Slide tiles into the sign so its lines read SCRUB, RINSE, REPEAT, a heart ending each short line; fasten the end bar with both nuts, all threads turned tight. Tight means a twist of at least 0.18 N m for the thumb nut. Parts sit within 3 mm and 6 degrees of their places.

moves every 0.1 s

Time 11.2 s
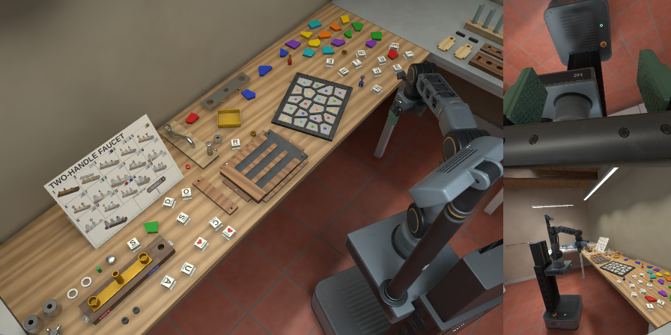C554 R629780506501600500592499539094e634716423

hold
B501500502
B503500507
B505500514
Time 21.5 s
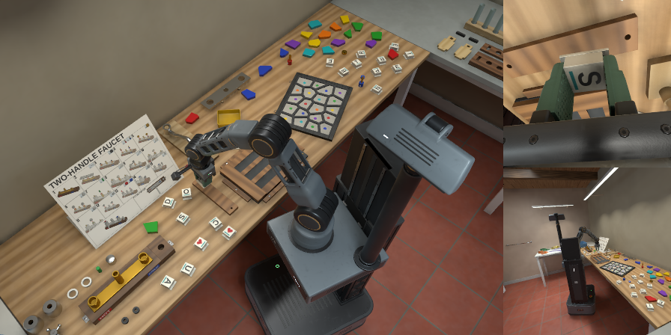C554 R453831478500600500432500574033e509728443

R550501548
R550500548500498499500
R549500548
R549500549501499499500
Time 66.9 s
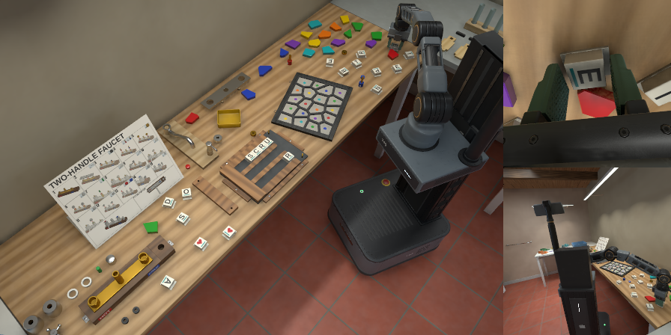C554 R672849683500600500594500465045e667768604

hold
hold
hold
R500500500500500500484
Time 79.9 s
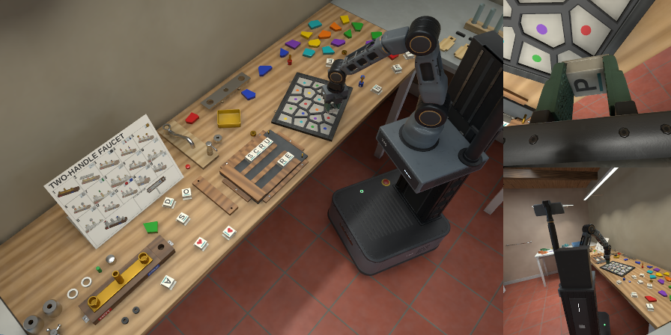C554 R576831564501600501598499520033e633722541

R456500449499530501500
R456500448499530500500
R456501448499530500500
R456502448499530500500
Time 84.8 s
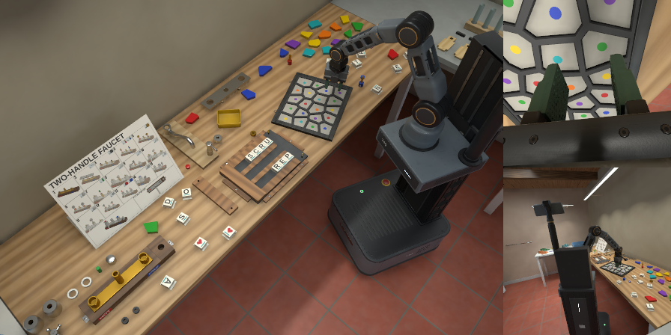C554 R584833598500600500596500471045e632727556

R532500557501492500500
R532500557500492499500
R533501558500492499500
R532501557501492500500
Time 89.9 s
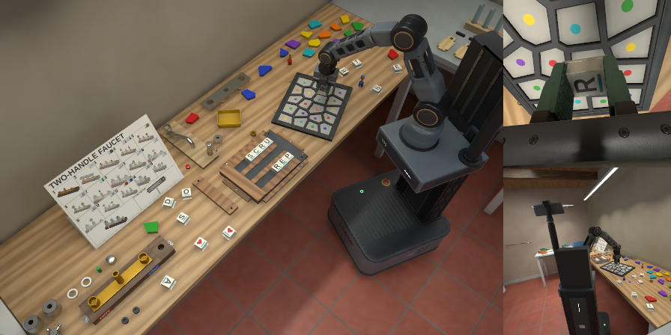C554 R570831589501600500592499461033e627729553

R461500444500509500500
R460500444499509500500
R461501444499509500500
R461501444499509501500
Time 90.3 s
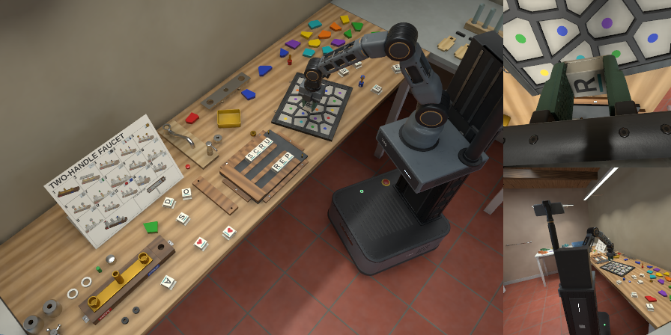C554 R553831566501600500586499449033e619731544

R460500444499509501500
R460501445499509500500
R461503445500508500500
R465511451500508500500
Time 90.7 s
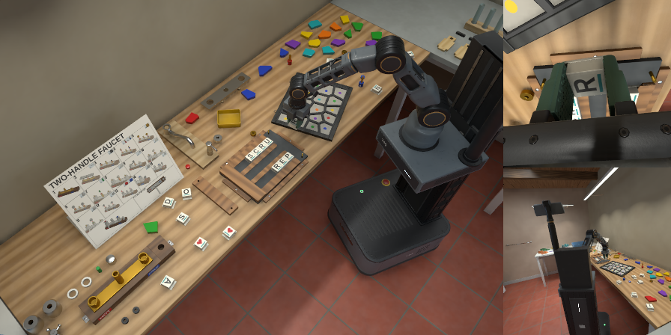C554 R537831543501600500579500439033e609737535

R471519459499507501500
R480522473499505501500
R489517485500503500500
R495509495500502500500
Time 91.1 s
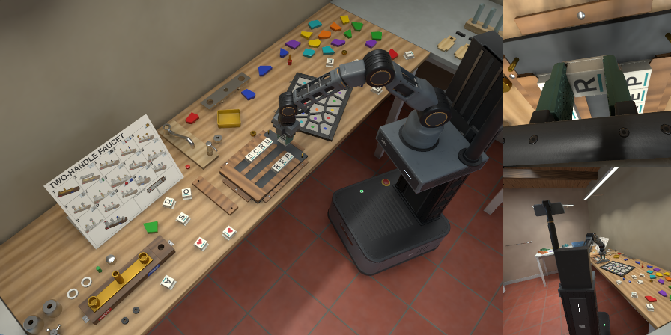C554 R528839530500600500574500432033e601746530

R498504499
hold
hold
R503510503
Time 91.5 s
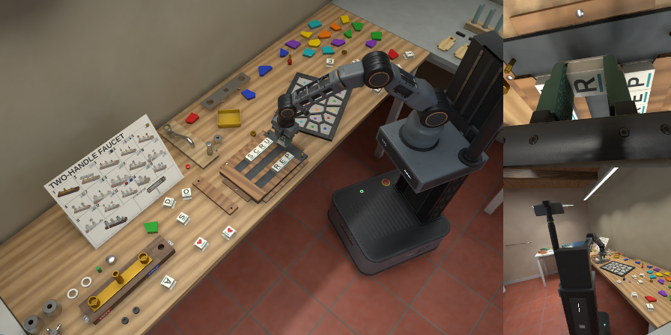C554 R527840530500600500573500432033e601747529

R506519505501500500500
R505520504
R501513501
R498507498
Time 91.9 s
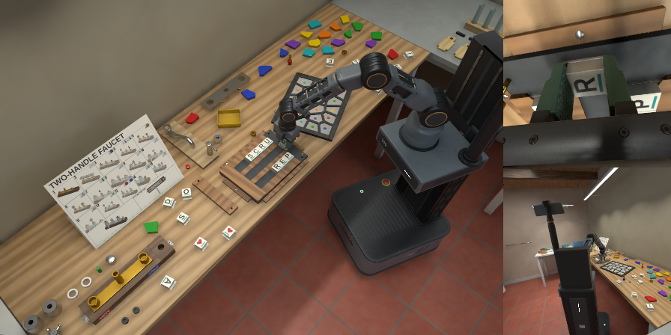C554 R529847531500600501573500432033e599749530

R495502495
R490502489
R485501484
R485501482
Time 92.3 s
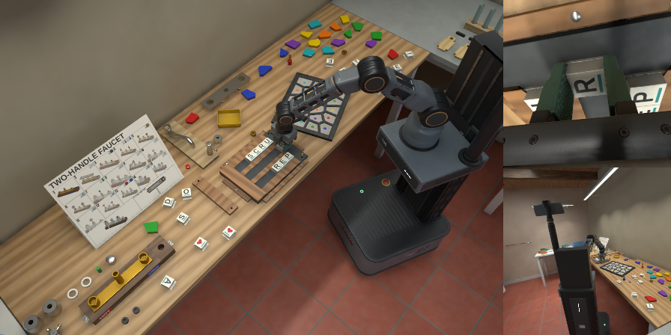C554 R525847527500600501573500432033e597752528

R487500485500500501512
R492500491
R497500497500500500500
hold
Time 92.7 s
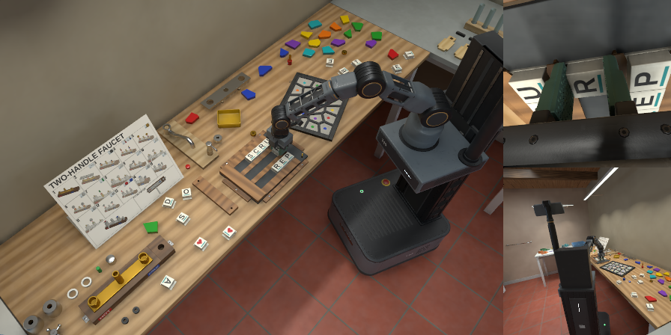C554 R522847523500600501573501432033e595755526

R500500500
hold
hold
hold
R500492500
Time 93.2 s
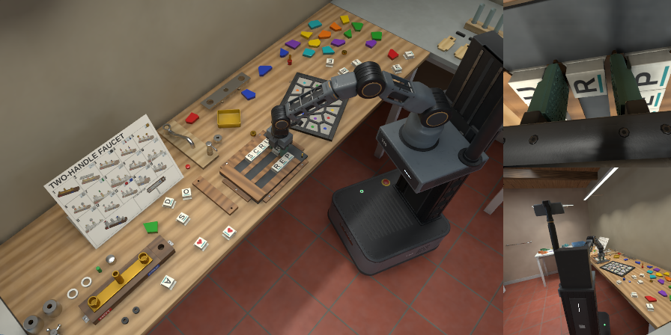C554 R522848523500600501573501432045e595755526

R501483502500498500500
R506472513500491500500
R513467527500483500500
R521473543500477500500
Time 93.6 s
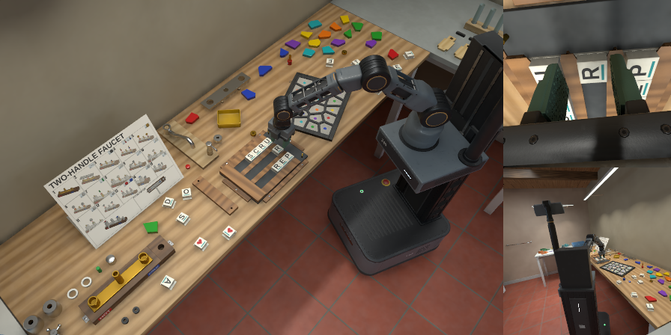C554 R523839527500600501579501439045e600748529

R526486554500474500500
R528496560500473500500
R529499560500472500500
R529500560501472499500
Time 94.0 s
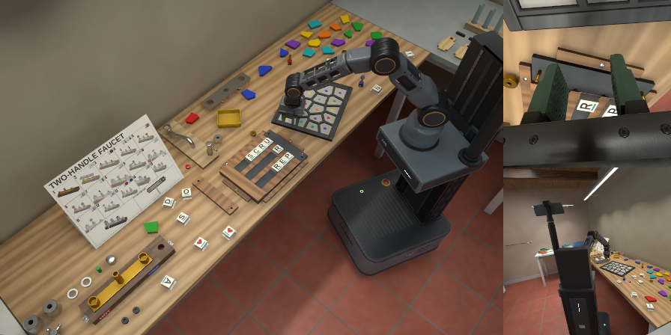C554 R534833549499600500596501472045e608739539

R529500561501472499500
R529501561500473500500
R529500560500473500500
R529500560501473500500
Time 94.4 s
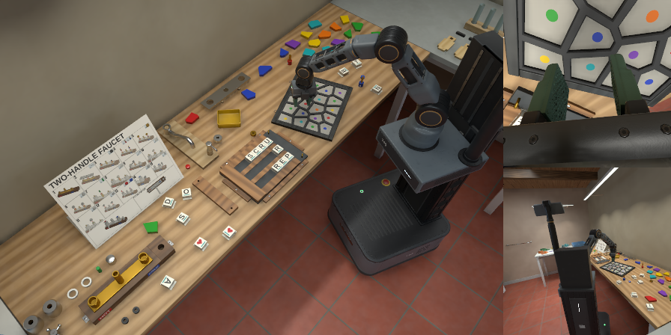C554 R547834575500600500599500512045e614736550

R529500560501472500500
R529500561501472500500
R528500561501472499500
R528500560501473499500
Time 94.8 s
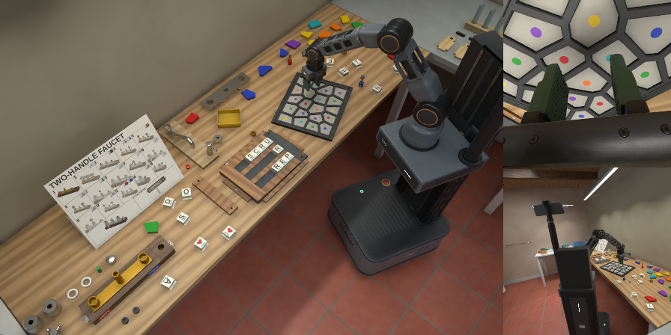C554 R560833600499600500587500550045e620737561

R528500560501472500500
R529500561500472500500
R528500560500473500500
R528500561501473500500
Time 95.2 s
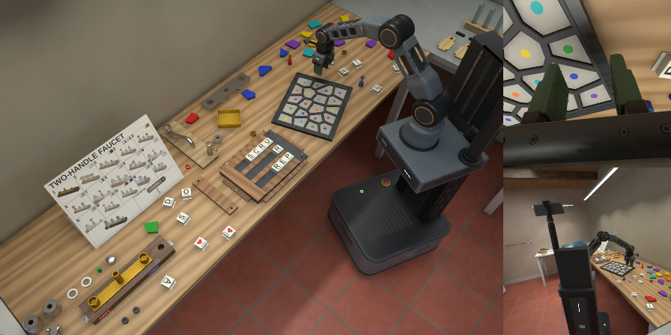C554 R575833629500600499556501583045e624742573

R528500559501473500500
R527502556501474500500
R524505551501476500500
R516509535501483499500
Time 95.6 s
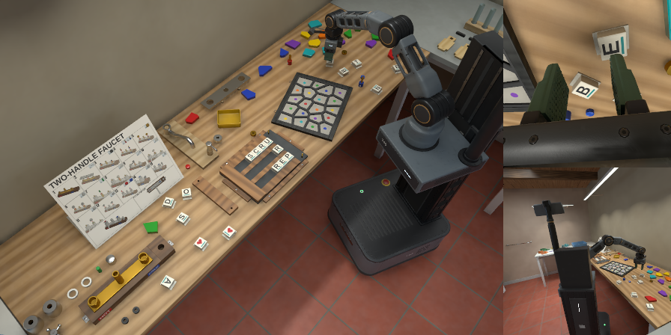C554 R586834652500600500522501598045e628751586

R508511519501489499500
R502507507501495500500
hold
R500500500
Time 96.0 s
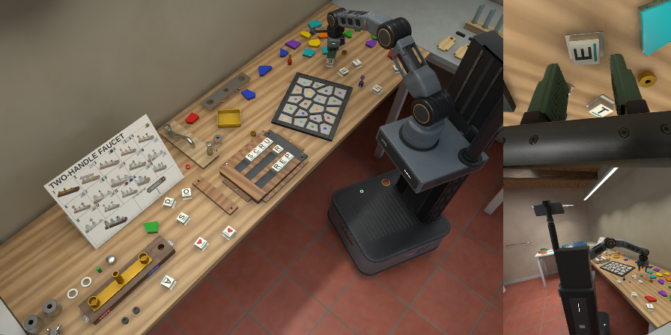C554 R589837658500600500512500599045e628756589

R499500499500500500500
R499502500
R498512499500504500500
R498522499500507500500
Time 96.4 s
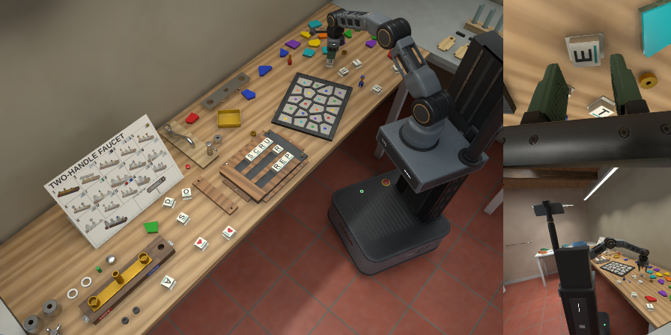C554 R588839657500600500514500599045e628757589

R498527499500506500500
R499523500500503500493
R500516499
R500508500
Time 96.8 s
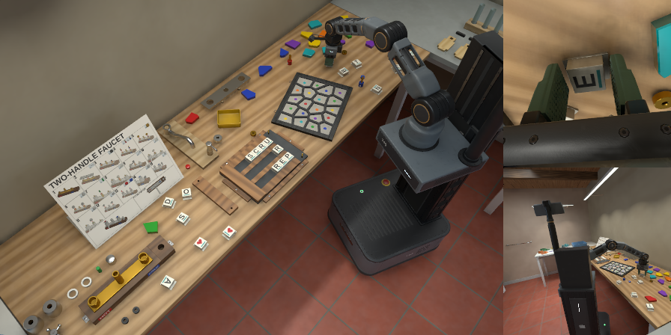C554 R588849657500600500520500598045e627761591

hold
hold
R500500500500500500484
hold
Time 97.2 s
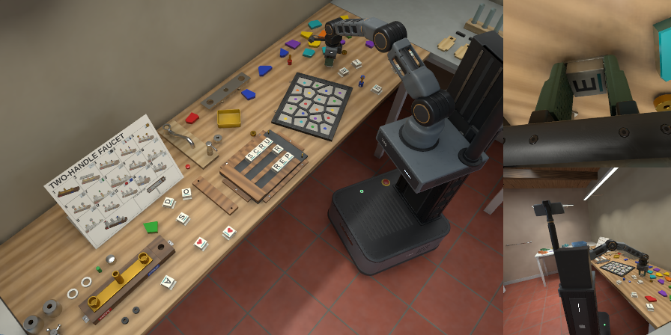C554 R588850657500600500520500598034e626762591

hold
hold
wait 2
R500492500
R499482498500501500500
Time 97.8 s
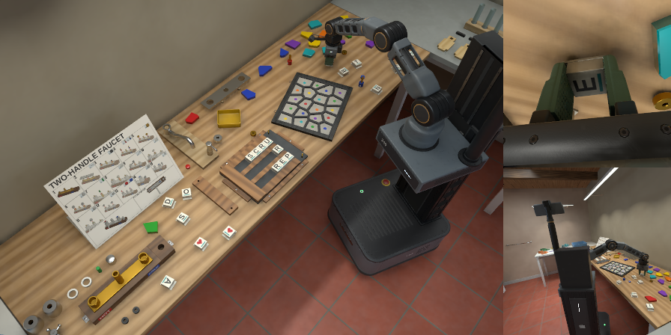C554 R588847657500600500520500598033e627761591

R496468489500508500500
R492461477500516500500
R487464461500522500500
R483475447499525500500
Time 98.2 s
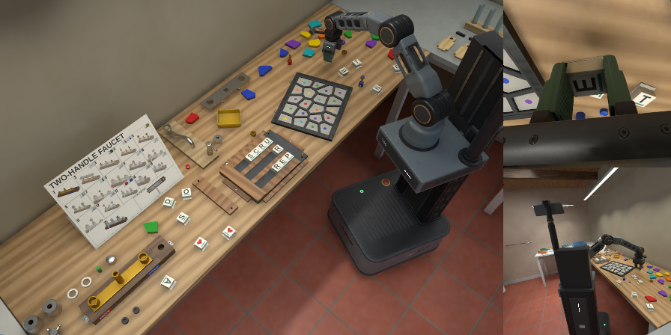C554 R584833645500600501543499590033e627749583

R479487439499526500500
R478495437499526500500
R478500436499527500500
R478501436499527500500
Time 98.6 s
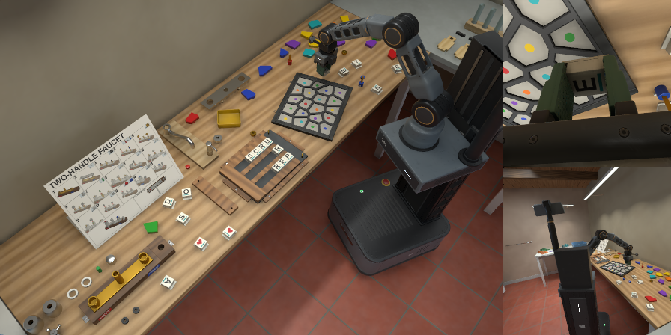C554 R574831619500600500574500567033e626737569

R478500436499527500500
R478500436499526500500
R478500437499526500500
R477500437499526500500
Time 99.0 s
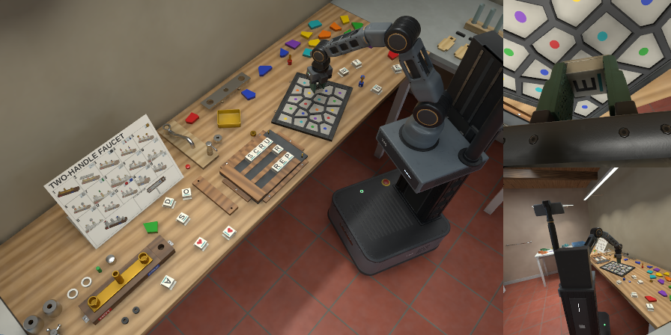C554 R564831592500600500594500534033e623732556

R478501436499527500500
R478501436499527500500
R478500437500526500500
R477500437500526500500
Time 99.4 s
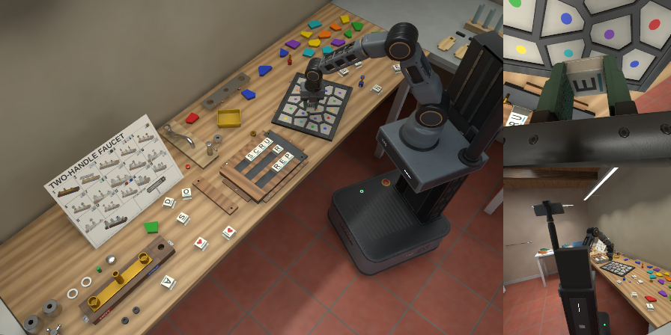C554 R555831565500600501600500496033e620730545

R477500436499527500500
R477500437499527500500
R477501437499527500500
R477503437499526500500
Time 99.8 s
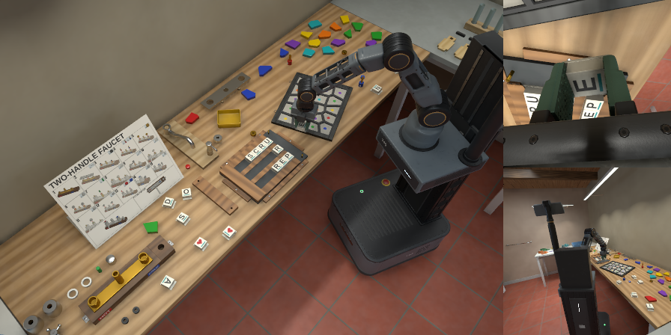C554 R545831538501600500591500458033e615732534

R479511443499525501500
R483519453500522501500
R488521469500516500500
R493518483499511500500
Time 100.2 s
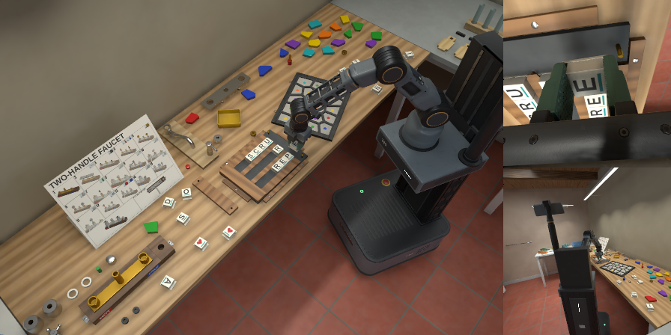C554 R538838521500600500575500434033e608738526

R497510494
hold
hold
hold
hold
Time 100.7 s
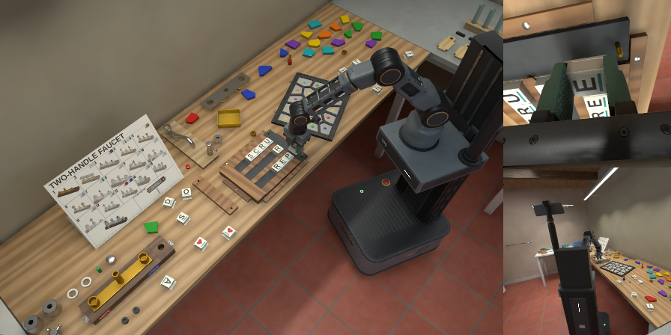C554 R538840520500600500573500432033e607740525

R502510503501500500500
R504519505502500500500
R503520503
R500514500
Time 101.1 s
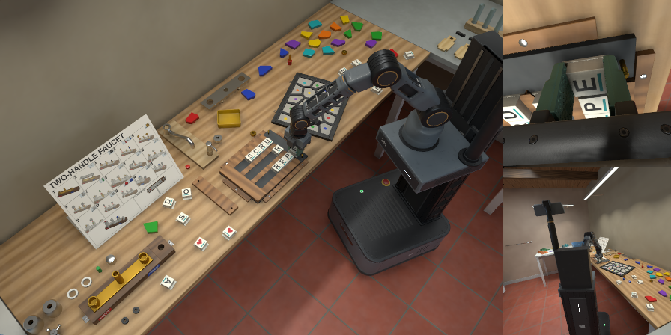C554 R539846522500600501573501432033e605742525

R498507497
R495502495
R490502489
R486501484
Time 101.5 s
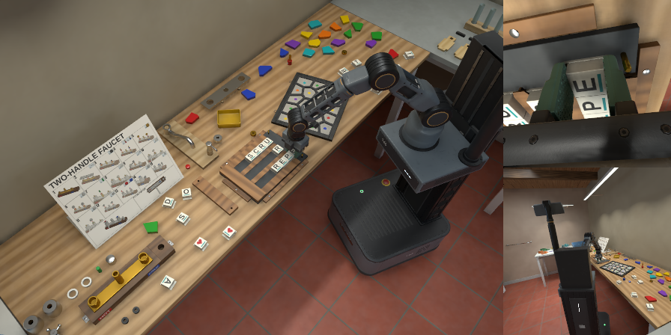C554 R536847519500600501573501432033e603744524

R485501483
R487500485500500500512
R492500491
hold
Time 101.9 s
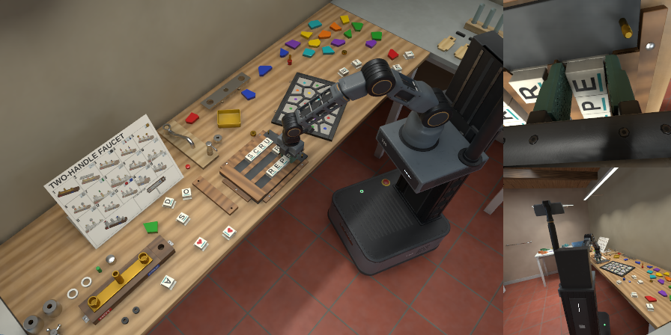C554 R531847513500600501573501432042e600748521

hold
hold
hold
R500492500
R502483502
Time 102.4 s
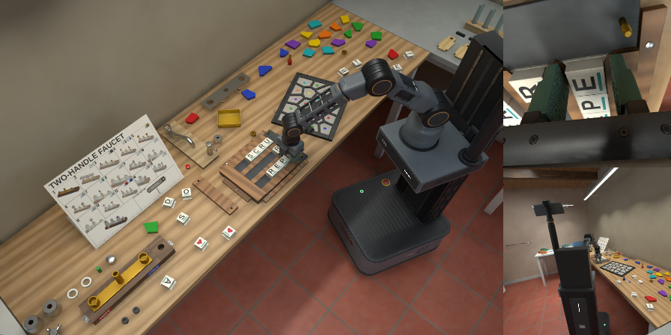C554 R532847514500600501573501432045e601747521

R510472510500497500500
R520467521500494500500
R533474534500493500500
R542487543500492500500
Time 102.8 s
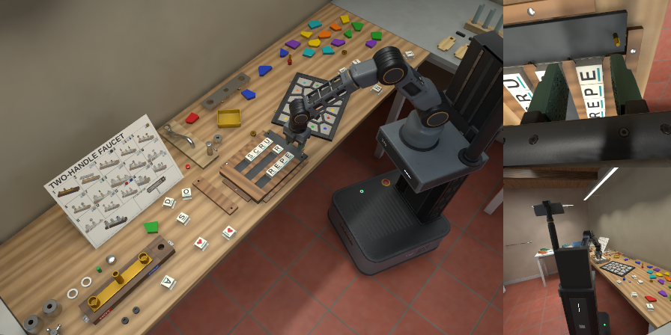C554 R540835522500600501578501437045e610736526

R546496547500492499500
R547499548500492499500
R547500548500492500500
R547501548500491500500
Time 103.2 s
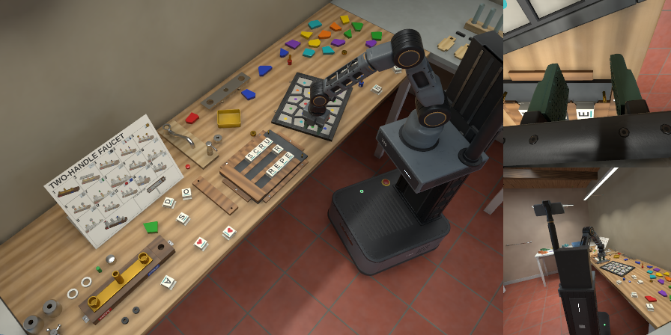C554 R559833541500600501585501447045e623727534

R546501548501491500500
R546501549501492499500
R547500549500492499500
R547500548500492500500
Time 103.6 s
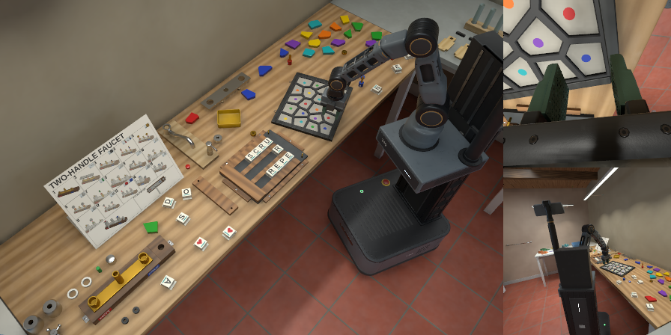C554 R580833562500600500591500458045e635722541

R546500548501492500500
R546501548501491499500
R546501549501491499500
R546500549501492499500
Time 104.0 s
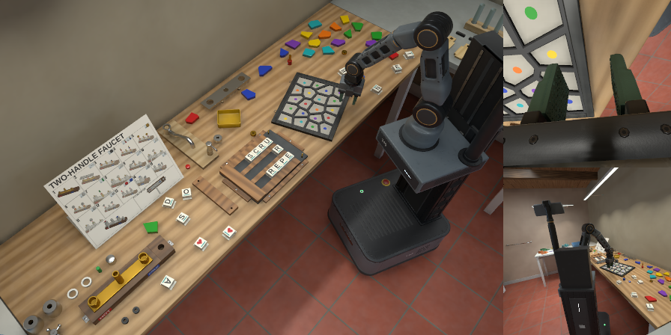C554 R597834579500600500595500468045e644720546

R547500549501492500500
R547500548500491500500
R547500549500491499500
R546500550501492499500
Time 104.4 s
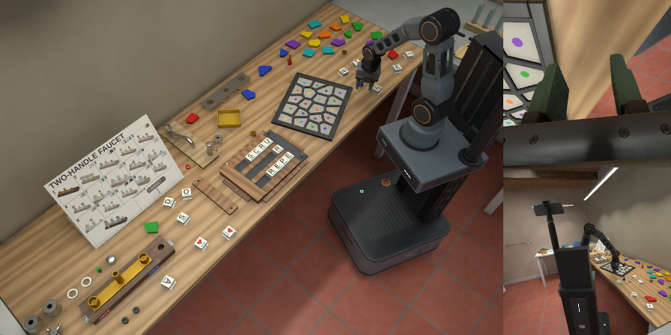C554 R617833599499600500598501481045e649720552

R546501550501492499500
R547501550501491499500
R547500550501491499500
R546500550501492499500
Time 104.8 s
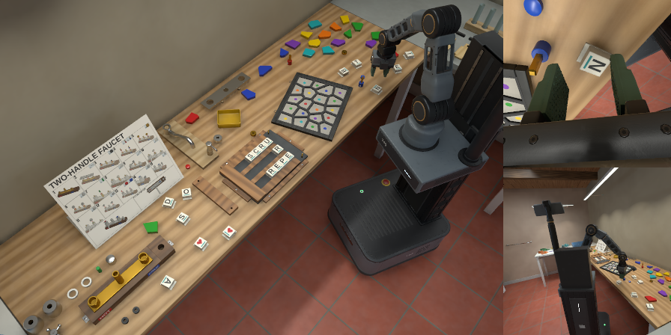C554 R640833621499600500600501494045e655723563

R546500550500492499500
R547500550500491499500
R548500550501491500500
R547500550501492500500
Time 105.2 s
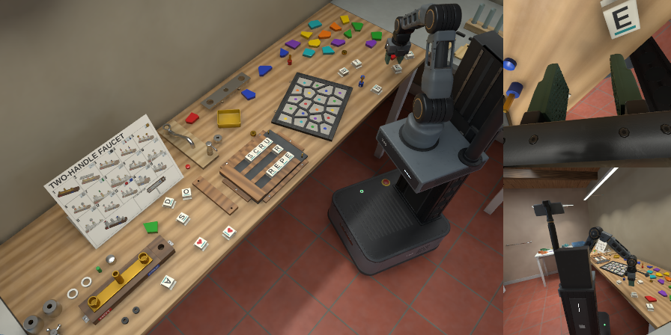C554 R659833641499600500600501507045e662730575

R547501550500492499500
R546501550500491499500
R544503547501492500500
R539505541501493500500
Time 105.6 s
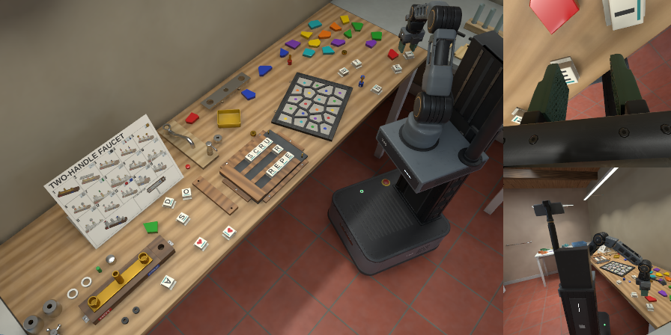C554 R677833659500600499598500517045e670741588

R528509529501495499500
R516512517501497499500
R506508507
R502503503500499500500
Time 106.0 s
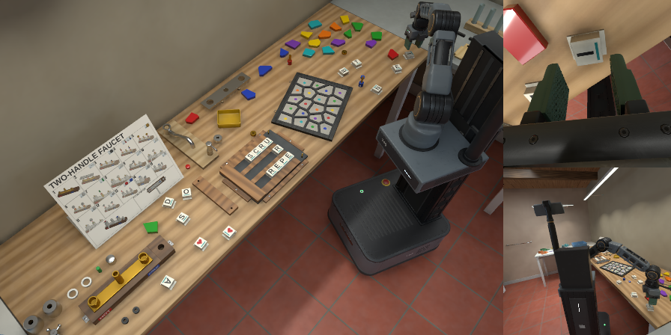C554 R687837669500600500597500524045e674749594

hold
hold
R499512501
R499523501500499500500
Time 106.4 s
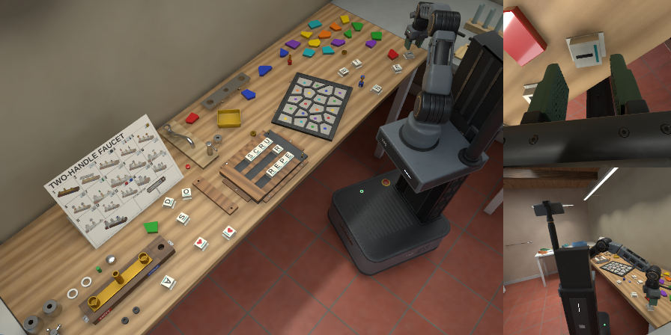C554 R687839669500600500597500524045e674750594

R499528501
R499523500501499500493
R499515500
R500508500500500500500
